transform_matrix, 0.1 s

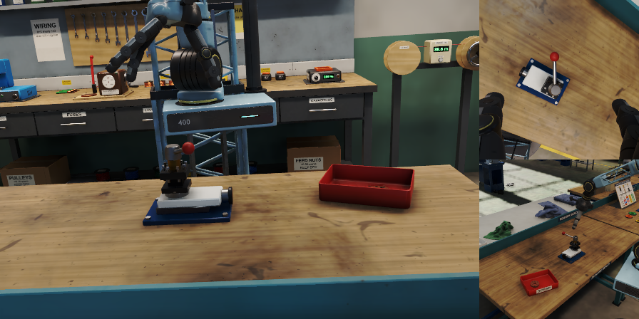R 574 -67 310, 31 -10 -94, 26 -95 19, 152, tips 0 -93 176, 30 125 157, 0 90 178, -30 125 157. Base. Camera 1552 -54 410, -95 11 -29, 13 99 -6
matrix: 0.912 0.262 0.314 0.574 0.307 -0.946 -0.102 -0.067 0.271 0.189 -0.944 0.310; gripper: 0.152; thumb: 0.000 -0.093 0.176; index: 0.030 0.125 0.157; middle: 0.000 0.090 0.178; ring: -0.030 0.125 0.157
base: 0.000 0.000 0.000

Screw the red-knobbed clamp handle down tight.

done
